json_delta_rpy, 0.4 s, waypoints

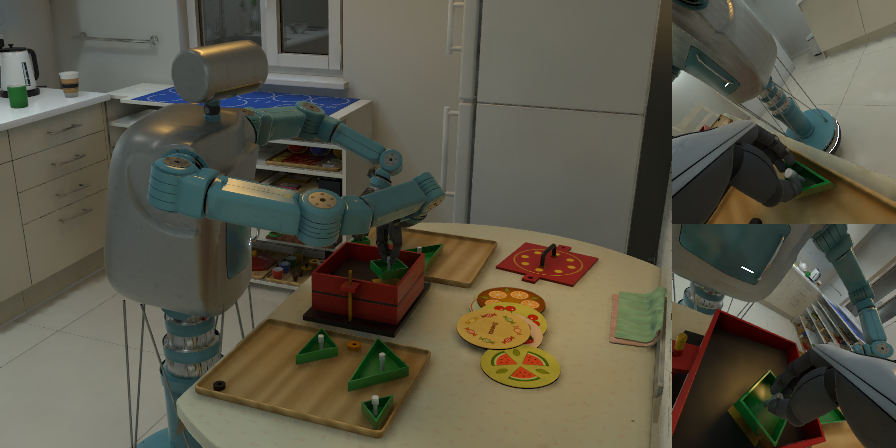R 499 46 894, -2 3 -100, -67 75 3, 4, tips 16 35 124, 24 54 125, 7 56 125. L 379 415 807, 0 0 -100, 63 77 0, 20, tips 15 -29 124, 24 -64 126, 7 -65 125. Base. Camera 661 -1654 1614, -16 92 -35, 99 17 -1

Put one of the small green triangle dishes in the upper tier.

{"right": {"position": {"x": 0.1, "y": -0.9, "z": -6.5}, "rotation": {"roll": 0.1, "pitch": -0.7, "yaw": -0.5}, "grip": 0.00, "thumb": {"thumb_x": 1.5, "thumb_y": 9.2, "thumb_z": -3.1}, "index": {"index_x": -1.8, "index_y": -6.4, "index_z": -2.6}, "middle": {"middle_x": -0.4, "middle_y": -3.9, "middle_z": -2.2}}, "left": {"position": {"x": 0.1, "y": 0.1, "z": 0.3}, "grip": 0.09, "thumb": {"thumb_x": 0.0, "thumb_y": -6.0, "thumb_z": 0.0}, "index": {"index_x": 0.0, "index_y": 6.0, "index_z": 0.0}, "middle": {"middle_x": 0.0, "middle_y": 5.0, "middle_z": 0.0}}, "base": {"forward": 0.0, "left": -0.1, "turn_left": 0.0}}
